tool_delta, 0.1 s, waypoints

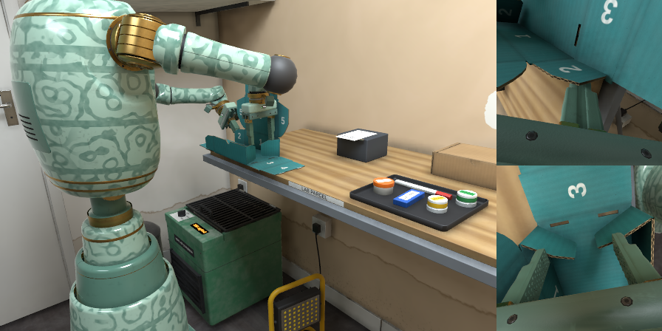R 27 305 1200, 2 100 -1, -82 1 -58, 72. L -56 342 1440, 42 65 -64, -37 76 53, 0. Base. Camera 396, -2 31 95, 100 5 0

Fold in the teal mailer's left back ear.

R500502508499500500501 L529493507498500500500 B500500499
